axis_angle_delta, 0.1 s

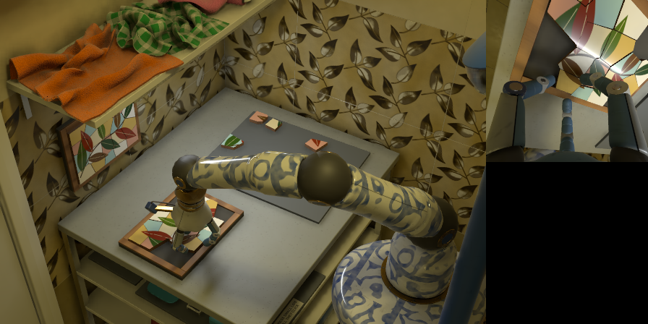R 540 188 41, 13 -11 -99, -4 -99 11, 47, tips 0 -30 146, 28 16 147, -28 17 147. Base. Camera -162 1028 1206, 42 -63 -65, -84 -55 -1

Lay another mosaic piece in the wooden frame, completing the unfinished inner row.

position: 0.2 -0.5 1.1; rotation: 0.11 -0.12 0.99 0.5; gripper: 5.3; thumb: 0.0 -0.5 0.0; index: 0.3 0.2 0.0; middle: -0.2 0.1 0.0
base: 0.0 0.0 0.0
